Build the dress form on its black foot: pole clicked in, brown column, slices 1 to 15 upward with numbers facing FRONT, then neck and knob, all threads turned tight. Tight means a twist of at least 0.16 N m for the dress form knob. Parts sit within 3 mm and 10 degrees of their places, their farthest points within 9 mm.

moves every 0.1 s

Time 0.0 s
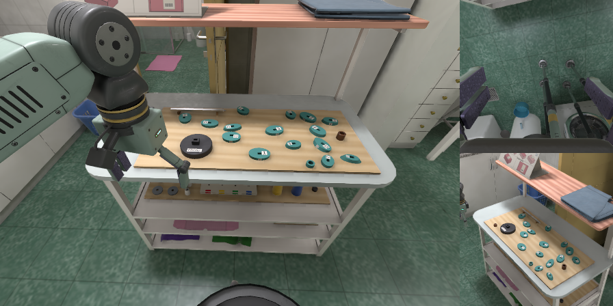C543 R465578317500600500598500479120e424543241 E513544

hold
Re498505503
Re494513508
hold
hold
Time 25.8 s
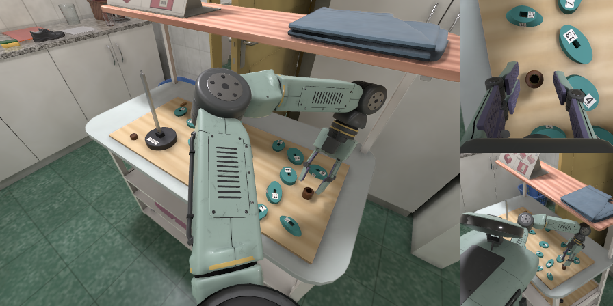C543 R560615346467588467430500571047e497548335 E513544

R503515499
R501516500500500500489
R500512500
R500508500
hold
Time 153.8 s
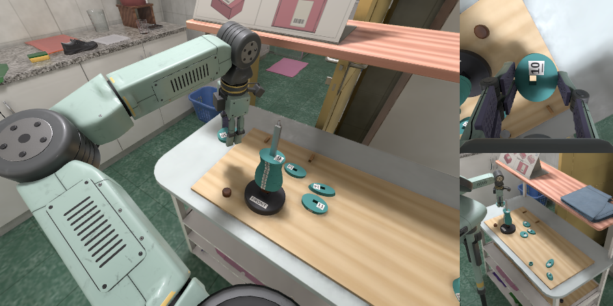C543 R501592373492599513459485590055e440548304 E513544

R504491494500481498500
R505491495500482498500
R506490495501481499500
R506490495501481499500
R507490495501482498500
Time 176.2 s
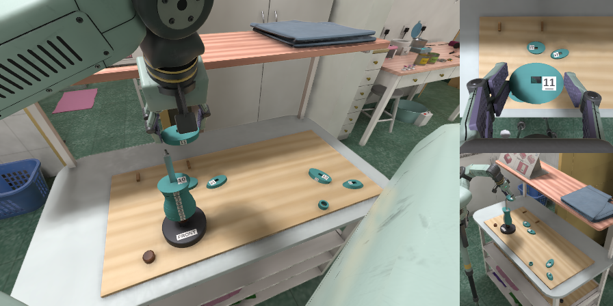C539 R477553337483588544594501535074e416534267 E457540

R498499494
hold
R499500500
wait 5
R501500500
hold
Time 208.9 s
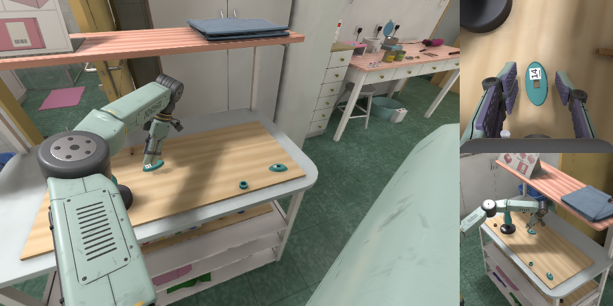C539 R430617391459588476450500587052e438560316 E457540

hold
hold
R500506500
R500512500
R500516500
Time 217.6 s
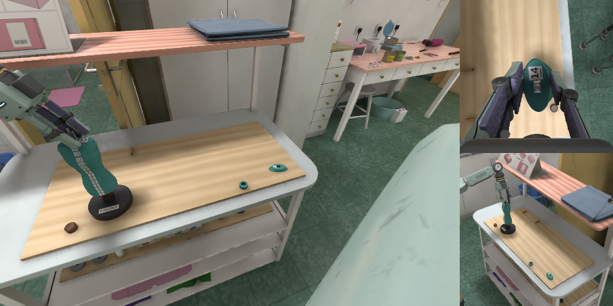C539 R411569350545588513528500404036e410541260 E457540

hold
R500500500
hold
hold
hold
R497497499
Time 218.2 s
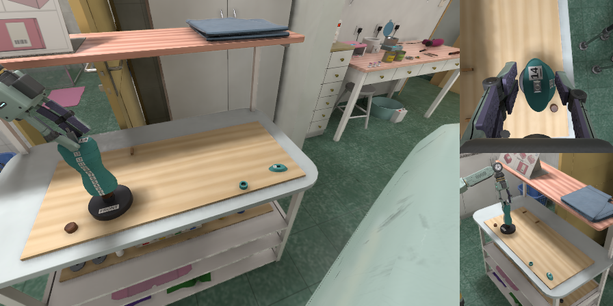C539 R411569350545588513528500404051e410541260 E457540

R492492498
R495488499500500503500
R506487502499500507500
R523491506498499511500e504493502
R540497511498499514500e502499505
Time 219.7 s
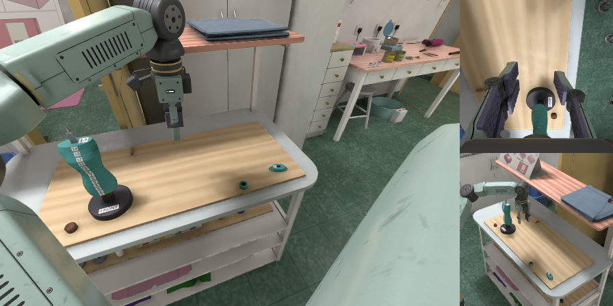C539 R469574368493600503527505404048e427535292 E457540

R550520516498502506500e528509539
R550520516499502504500
R549521514499502503500
R547522514500503502500
R547523514500503501500
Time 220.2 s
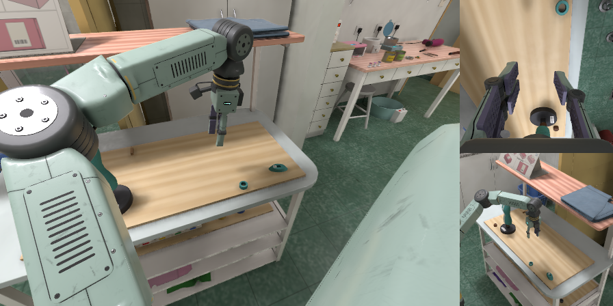C539 R496586377484599501522504403048e444539311 E457540

R548524514500503500500
R547524513500504499500
R548526512499504498500
R548528512500504497500
R546528512500504495500
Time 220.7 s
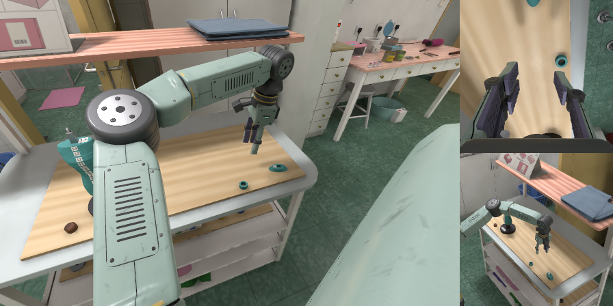C539 R521600384486599500516502401048e462546324 E457540

R546530511500505493500
R543531510500505493500
R538530508500505493500
R529527506500504493500
R518520504500502495500
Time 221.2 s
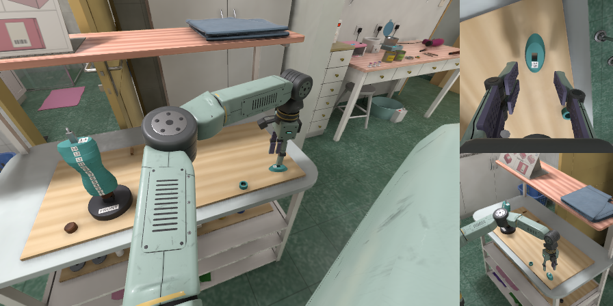C539 R543616389497600499507500400048e475558332 E457540

R508512503501501497500
R502506501501501499500
hold
hold
hold
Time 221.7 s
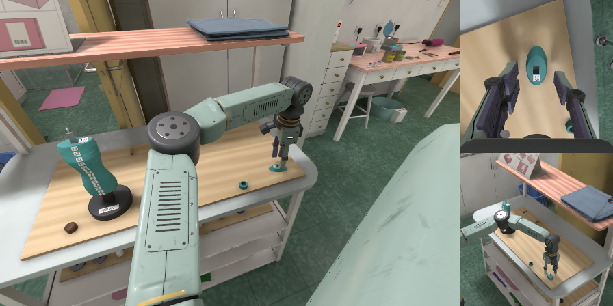C539 R545619389500600500506500400048e476560332 E457540

R500505500
R500511500500500499500
R500515500
R500515500500500500494
R500512500
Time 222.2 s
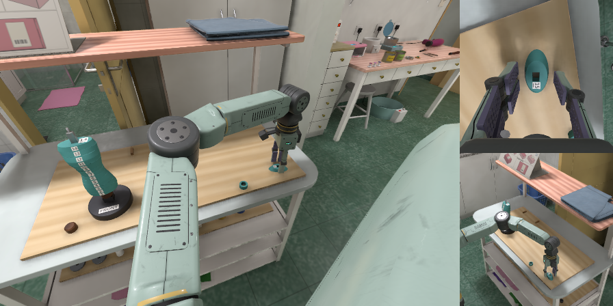C539 R546626389500600500506500400045e475562333 E457540

R500508500
hold
hold
R500500500500500500488
hold
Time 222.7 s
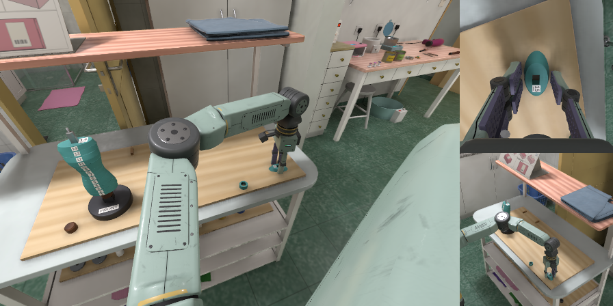C539 R546627389500600500506500400035e475563333 E457540

hold
hold
hold
R500500500500500500495
hold
hold
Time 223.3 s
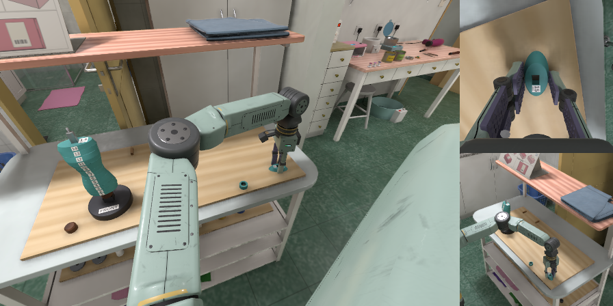C539 R546627389500600500506500400033e475563333 E457540

R500493500
R500487500500501500500
R500486500500504500500
R500490500500508500500
R498490499500513501500
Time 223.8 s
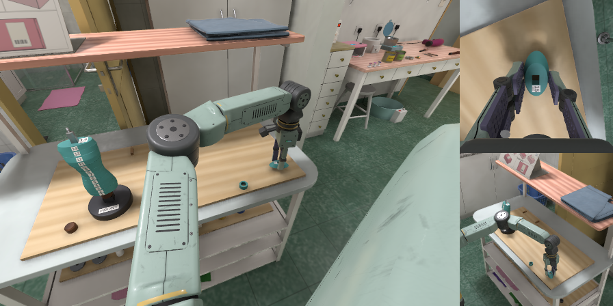C539 R546622389500600500500500400033e475561333 E457540

R496488499500516502500
R493487499500518502500
R491487498500518502500
R488487498501518502500
R486486497501519502500
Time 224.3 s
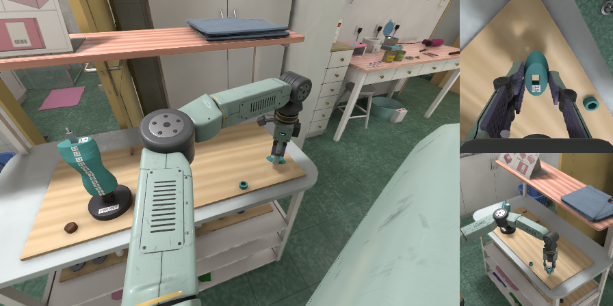C539 R541615388497600502467500406033e473558331 E457540

R484486497501519503500
R482486497501519503500
R480485497501518502500
R478485496501518502500
R476485496502518502500
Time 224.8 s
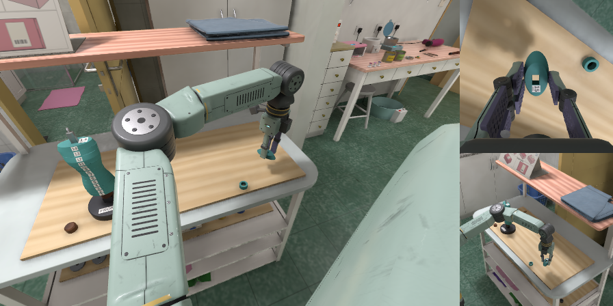C539 R531607387494600506436500423033e464553328 E457540

R476485496502519502500
R475484495502519502500
R474484495501518502500
R473483495501518501500
R471482494502518501500
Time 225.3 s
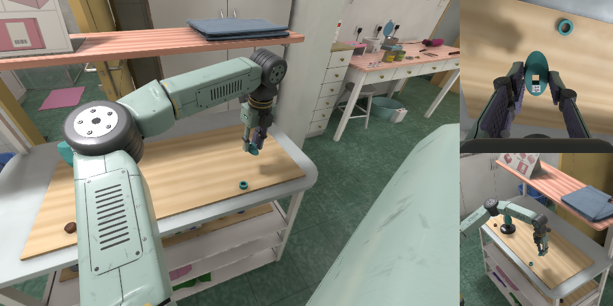C539 R517598384494599512414501450033e451549321 E457540

R470482493502518501500
R470482493501519501500
R469481493501519501500
R469481492501518501500
R468480491500518500500
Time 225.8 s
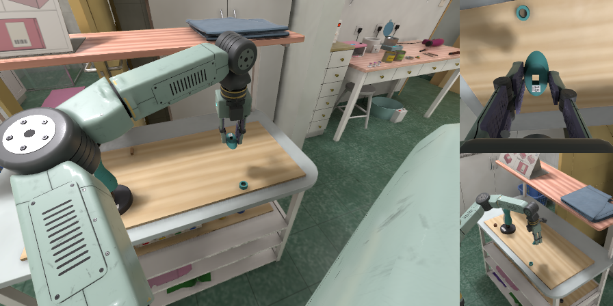C539 R501588380498599517402501482033e437547310 E457540

R467480491500519500500
R468480490500519500500
R467480490499518501500
R466479489499519501500
R466480488499519500500
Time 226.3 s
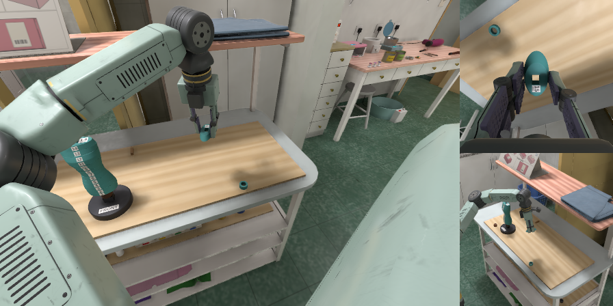C539 R483577374503599516402500518033e426547299 E457540

R465479488499519500500
R465479487498518501500
R466480487498518502500
R465480487498519502500e493490482
R465482486497518502500e494488482
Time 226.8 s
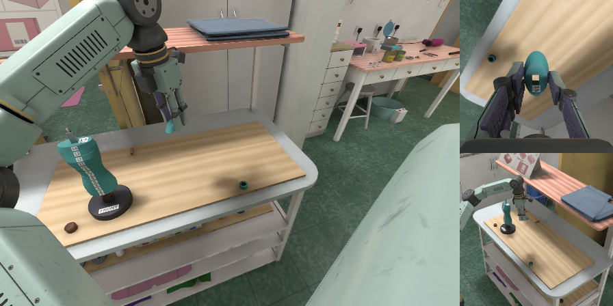C539 R464566367507599512414500551033e419546290 E457540

R465482486497519502500e495491485
R466484487497519502500e497489484
R466486487497518503500e498488483
R466487486498518504500e498492488
R467489487498518504500e498491487
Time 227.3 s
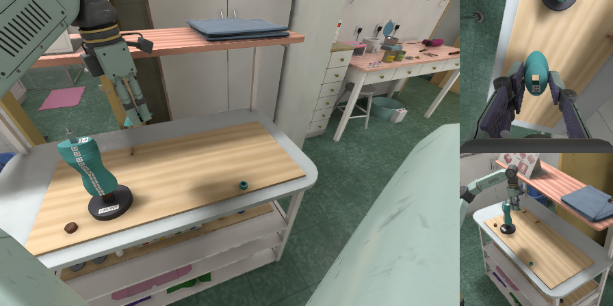C539 R445557359506600505436500577033e417541281 E457540

R468492489497518504500e501486485
R471494490497517504500e502485485
R475496491498515503500e501489487
R481498494499511502500e501492490
R489500497500507502500
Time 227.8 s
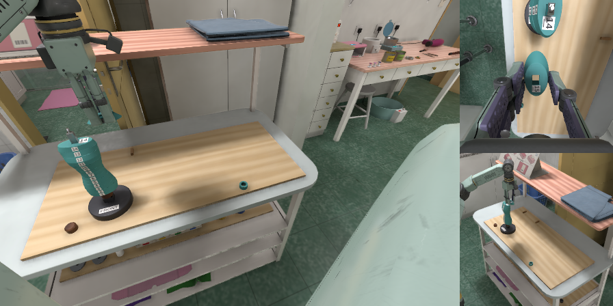C539 R430554354501600500461501592033e418535274 E457540

R495500498500504502500
R498500499
hold
hold
hold
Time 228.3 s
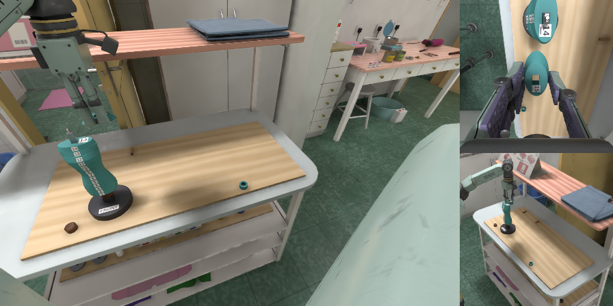C539 R429554353500600500464500593033e418535274 E457540

R493500499
R484500498500500499500
R472501496e498499493
R464501494e498497491
R466502494499500500500e498499493
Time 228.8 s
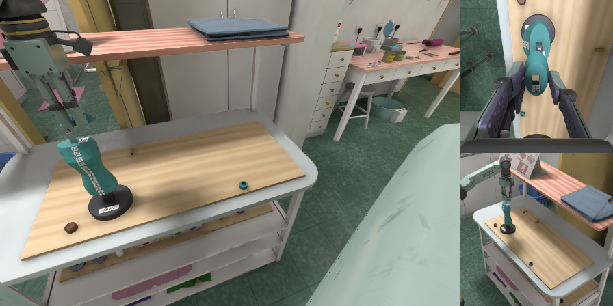C539 R416555351501600500464501593033e417535271 E457540

R474504496e498501496
R485507498
R494509499
R500510500
R501510500
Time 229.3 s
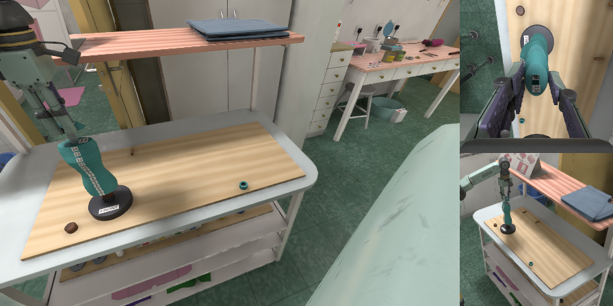C539 R411559350501600499465501593033e415536269 E457540

R500510500
R500510500
R500513500
R500515500
R500513500
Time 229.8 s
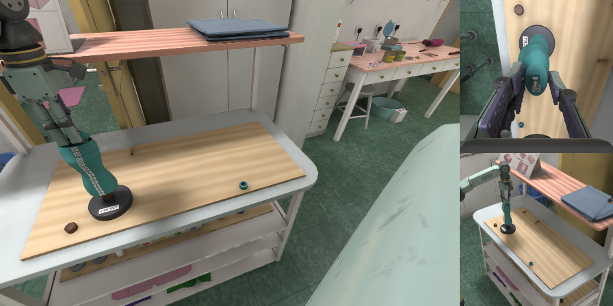C539 R411566350501600499464501593033e413539268 E457540

R500510500
hold
R500501500
hold
hold
R500501500500500500515
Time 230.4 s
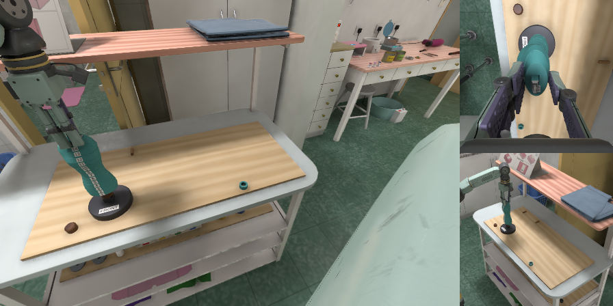C539 R411567350501600499464501593033e412540267 E457540

hold
hold
hold
hold
hold
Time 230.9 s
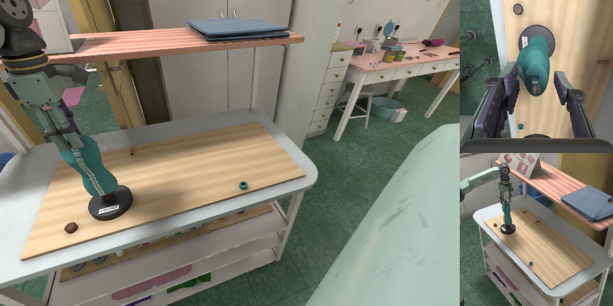C539 R411568350501600499464501593048e412541267 E457540

R500495500
R500488500
R506483504500496501500
R517482512500489503500
R530490519501484503496
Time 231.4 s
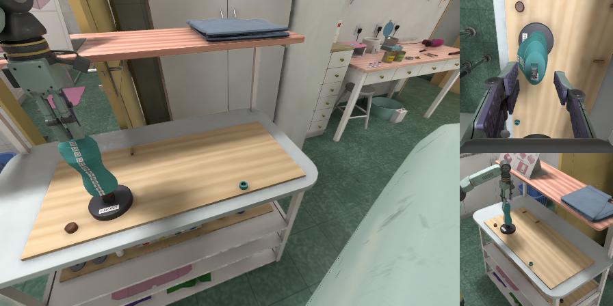C539 R414561352499600499457500590048e415536270 E457540

R539503525502482502500
R543515526502482502500
R544522525503483501500
R546525523503482500500
R544527520503482499500e505508519
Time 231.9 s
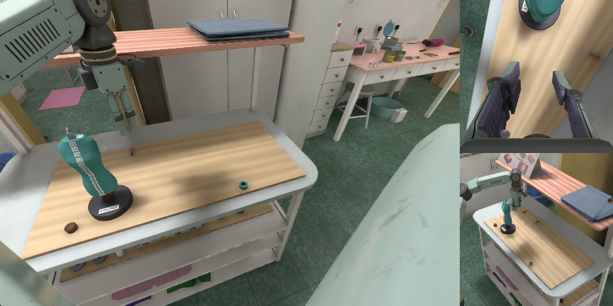C539 R437569366495600502430496571044e420535281 E457540

R545528518503482499500e503515521
R546530515503482500500e505512521
R545529512502482500500e507508519
R547529508502481499500e506516523
R547529506502481499500e507517523
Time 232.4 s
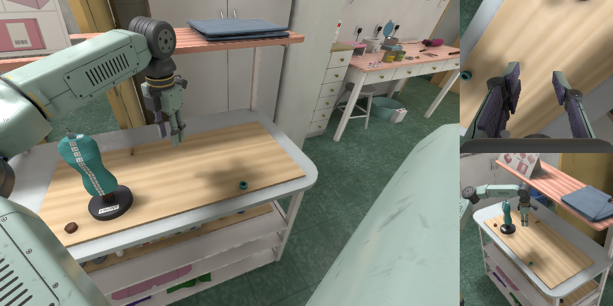C539 R462585374494600504410493543044e424542293 E457540

R547529503501481499500
R548528499501481498500
R549528496500482498500
R547527494500483498500e511518523
R548526493500484497500e512522524
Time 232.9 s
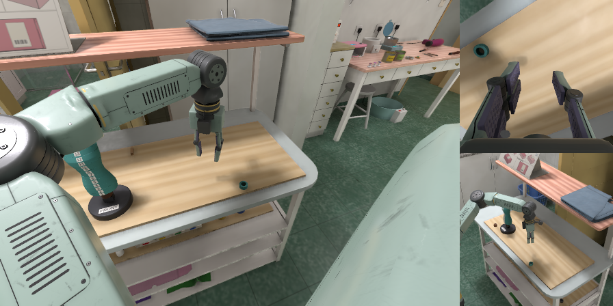C539 R488600373495600503401495510044e430547304 E457540

R549527491499484497500
R546527489499485497500
R541528489499488497500
R529526492499491498500
R518521495499494498500
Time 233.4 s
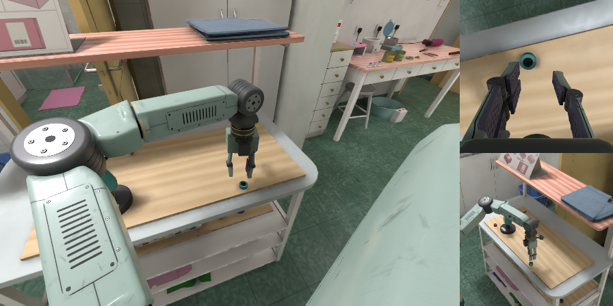C539 R511615368499600501401499486044e438553314 E457540

R508513498499497498500
R502506499
R500502500
hold
hold
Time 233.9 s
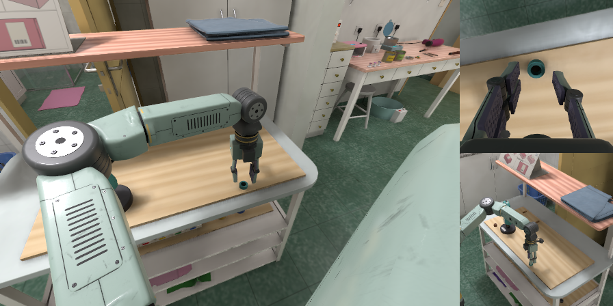C539 R513619368500600500401500483044e439555315 E457540

R500506500
R500512500500499501500
R500516500
R500515500500500500489
R500511500
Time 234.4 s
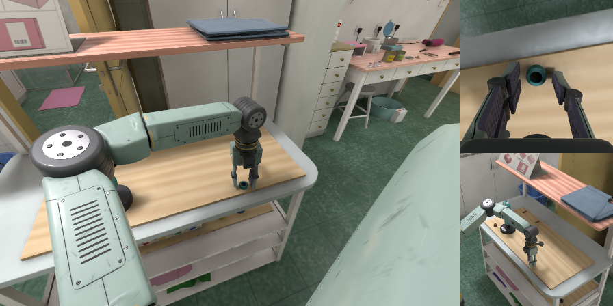C539 R513625368500600500402500482041e439557316 E457540

R500507500
R500504500
hold
hold
R500500500500500500489
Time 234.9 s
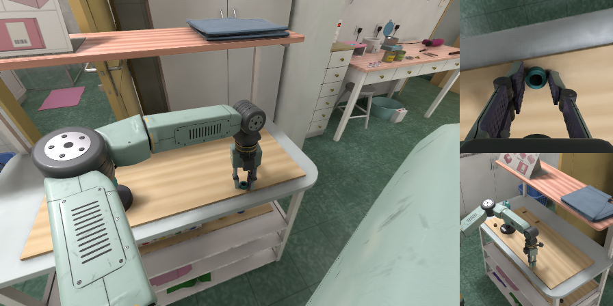C539 R513627368500600500402500482033e439558316 E457540

hold
hold
hold
R500500500500500500492
hold
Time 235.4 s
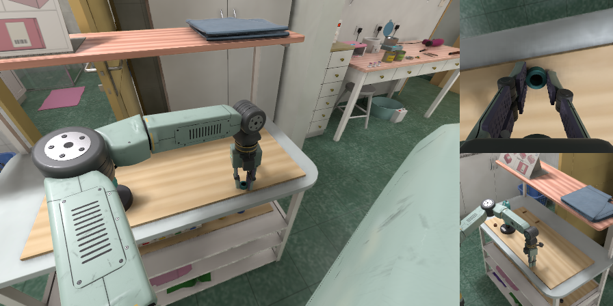C539 R513627368500600500402500482026e439558316 E457540

hold
hold
R500492500500500500504
R499482499501499500500
R494470497503494500500
R488459495505488499500
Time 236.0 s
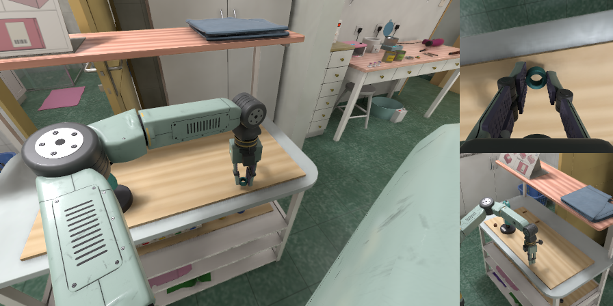C539 R512619367500600502402500479026e438554314 E457540

R479456492506485498500e479480474
R471457490507483498500e473494473
R465460488506482498500e471496469
R462463488505483498500e475490466
R460466488503483498500
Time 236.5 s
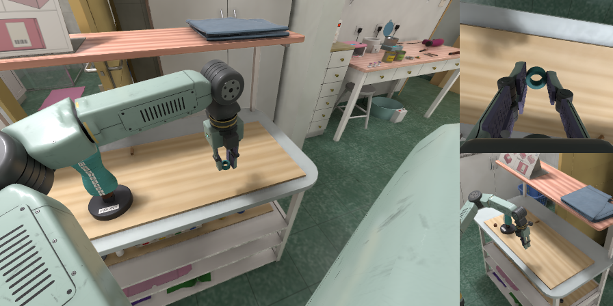C539 R496597362501599515413508451026e424547298 E457540

R458468488501483498500
R456470489500483498500
R456471490500484498500
R454472491498484498500
R454474492497485498500
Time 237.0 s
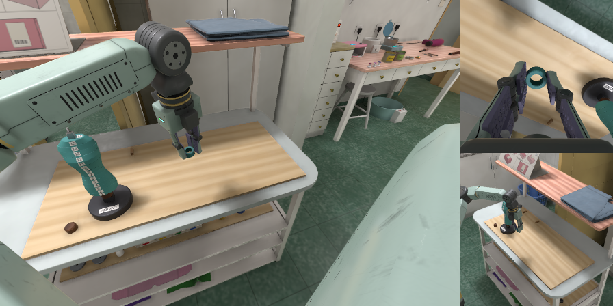C539 R472580355501599516433512426026e416542279 E457540

R453475493497485498500e493497478
R452475494496486498500e495496481
R452476496495487498500e498494486
R452476497495486498500
R451476498495486499500
